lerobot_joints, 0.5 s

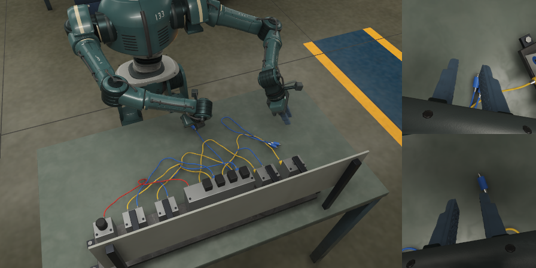R joints 81 -9 -103 62 115 -89 -118, 353 95 92, -50 -6 -86, -11 99 0, 28. L joints 54 65 -59 101 45 -88 85, 501 448 138, 30 41 -86, 80 -61 -1, 28. Torso joints 483. Base. Camera 1151 -148 1056, -59 21 -78, 34 94 0
{"right_j1.pos": 81.2, "right_j2.pos": -8.6, "right_j3.pos": -103.1, "right_j4.pos": 62.1, "right_j5.pos": 114.9, "right_j6.pos": -89.3, "right_j7.pos": -118.0, "right_grip.pos": 26, "left_j1.pos": 53.7, "left_j2.pos": 65.3, "left_j3.pos": -58.9, "left_j4.pos": 101.1, "left_j5.pos": 44.9, "left_j6.pos": -88.0, "left_j7.pos": 84.7, "left_grip.pos": 26, "t1.pos": 483.4, "forward.pos": 0.0, "left.pos": 0.0, "turn_left.pos": 0.0}

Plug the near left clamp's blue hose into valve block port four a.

{"right_j1.pos": 78.4, "right_j2.pos": -17.1, "right_j3.pos": -105.6, "right_j4.pos": 52.0, "right_j5.pos": 113.0, "right_j6.pos": -91.6, "right_j7.pos": -127.6, "right_grip.pos": 26, "left_j1.pos": 53.7, "left_j2.pos": 65.3, "left_j3.pos": -58.8, "left_j4.pos": 101.1, "left_j5.pos": 45.0, "left_j6.pos": -88.0, "left_j7.pos": 84.7, "left_grip.pos": 26, "t1.pos": 483.1, "forward.pos": -0.1, "left.pos": 0.0, "turn_left.pos": 0.0}
